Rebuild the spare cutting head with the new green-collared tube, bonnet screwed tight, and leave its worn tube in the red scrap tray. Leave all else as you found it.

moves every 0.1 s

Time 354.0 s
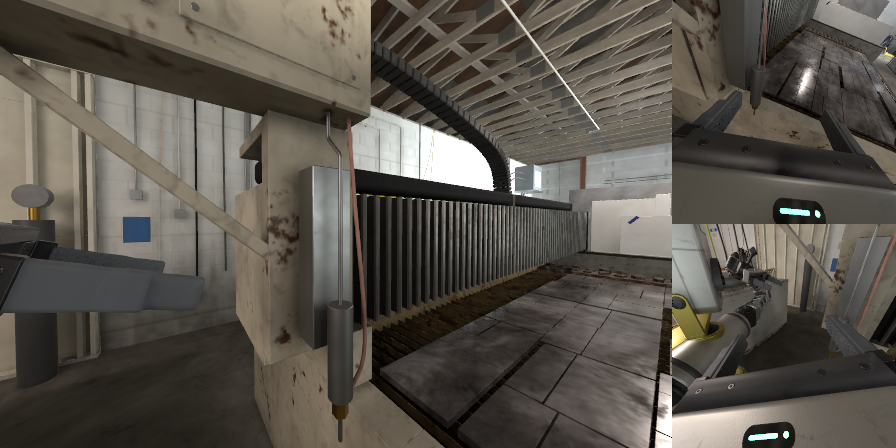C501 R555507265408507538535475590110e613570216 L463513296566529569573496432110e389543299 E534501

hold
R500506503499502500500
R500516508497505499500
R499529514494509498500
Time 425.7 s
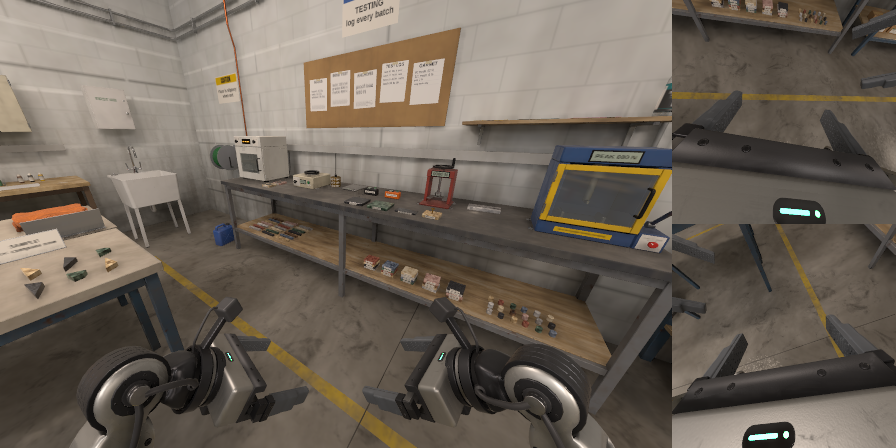C522 R519594316443562553568500573110e567612239 L475594316557563553568500427110e442613239 E500522

B553500504
B549500503
B545500503
B541500503
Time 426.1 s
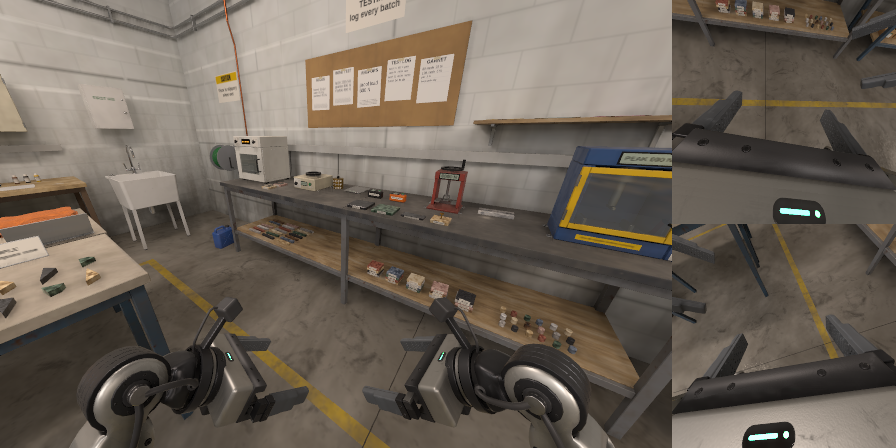C522 R519594316443562553568500573110e567612239 L475594316557563553568500427110e442613239 E500522

B536500503
B532500502
B527500502
B522500501
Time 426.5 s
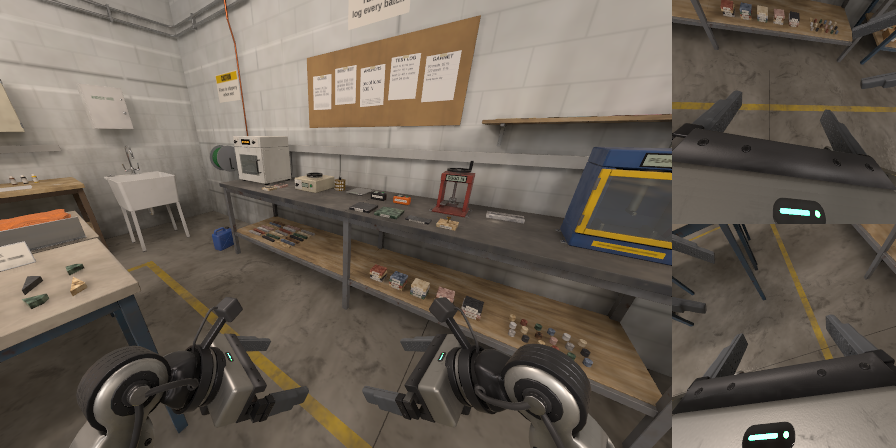C522 R519594316443562553568500573110e567612241 L475594316557563553568500427110e442613240 E500522

B517500501
B512500501
B507500501
hold
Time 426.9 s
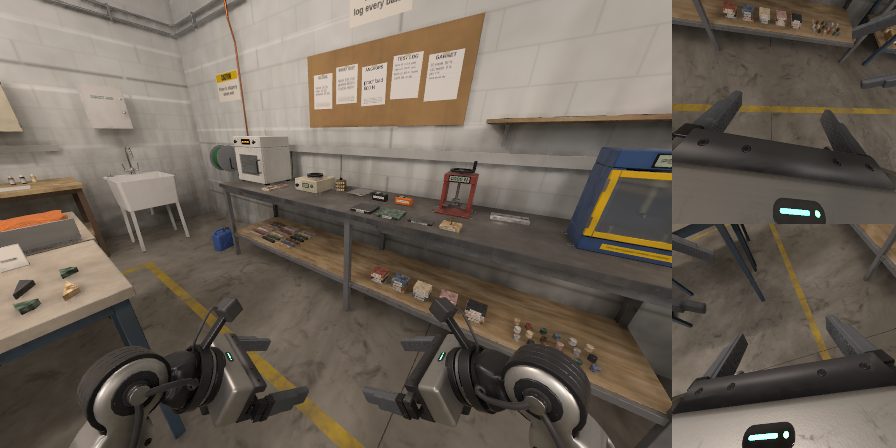C522 R519594316443562553568500573110e567612239 L475594316557563553568500427110e442613239 E500522

hold
hold
B504500500
B512500500
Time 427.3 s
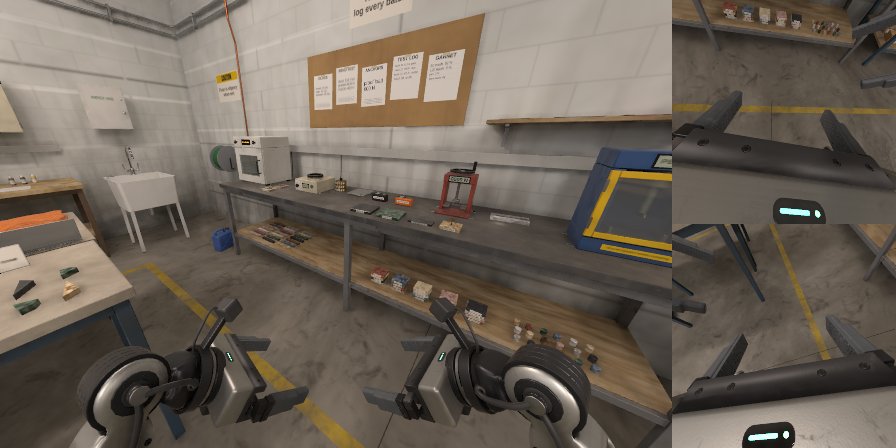C522 R519594316443562553568500573110e567612240 L475594316557563553568500427110e442613239 E500522

B522500500
B532500500
B541500500
B548500500
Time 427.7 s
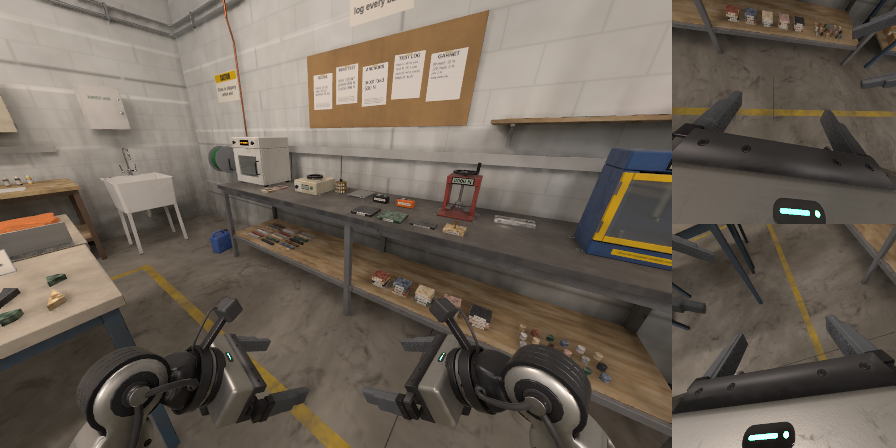C522 R519594316443562553568500573110e567612240 L475594316557563553568500427110e442613239 E500522

B555500500
B561500500
B565500500
B568500500
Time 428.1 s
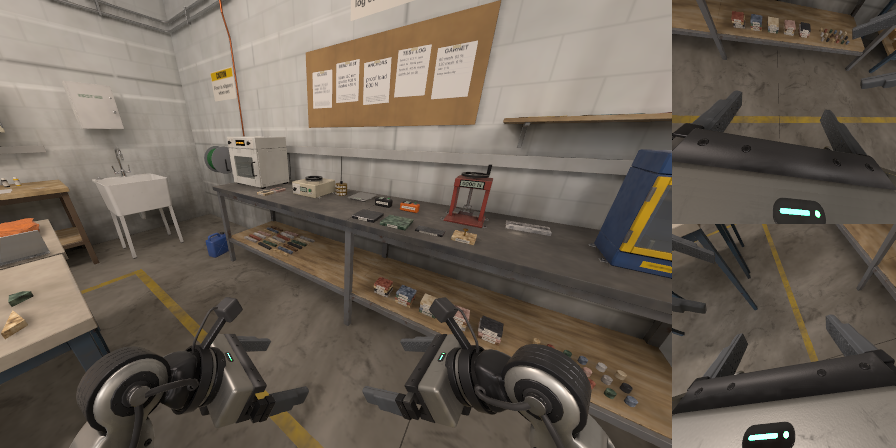C522 R519594316443562553568500573110e567612243 L475594316557563553568500427110e442613242 E500522

B570500499
B570500499
B569500500
B566500500
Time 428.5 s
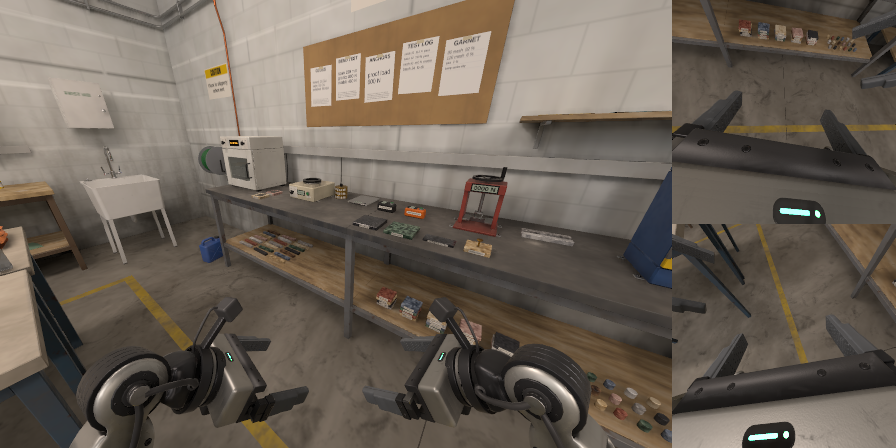C522 R519594316443562553568500573110e567612239 L475594316557563553568500427110e442613239 E500522

B562500500
B557500500
B551500500
B544500500
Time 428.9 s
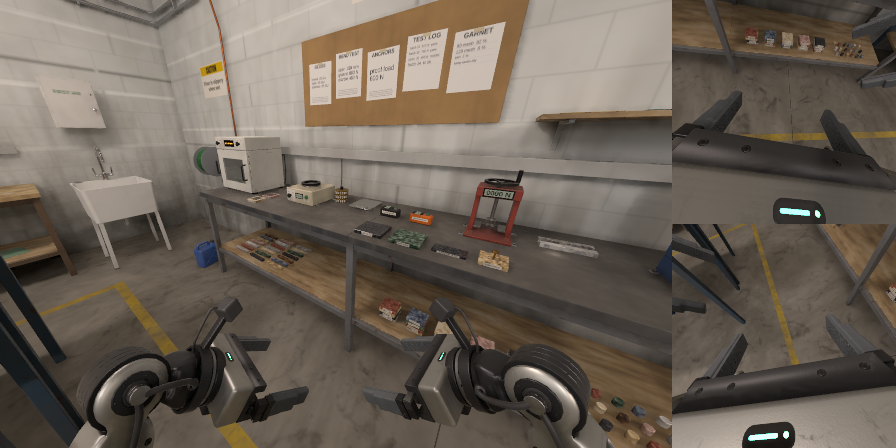C522 R519594316443563553568500573110e567612242 L475594316557563553568500427110e442613241 E500522

B535500500
B525500500
B516500500
hold
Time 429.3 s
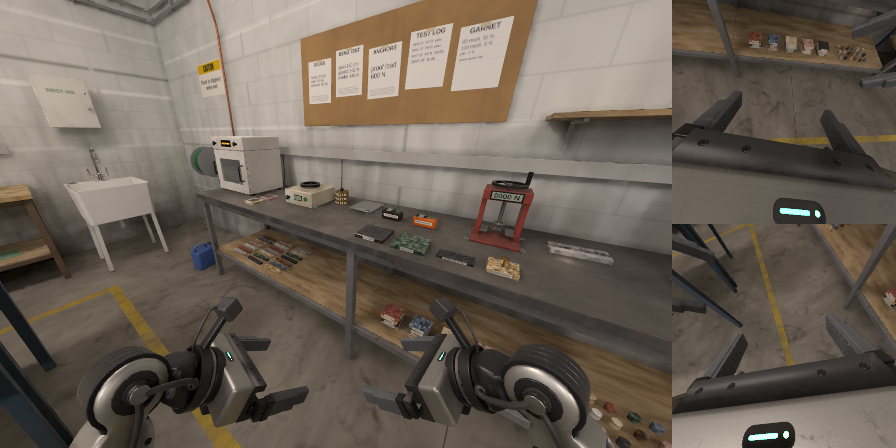C522 R519594316443563553568500573110e567612239 L475594316557563553568500427110e442613239 E500522

B504500501
B506500504
B513500508
B519500511
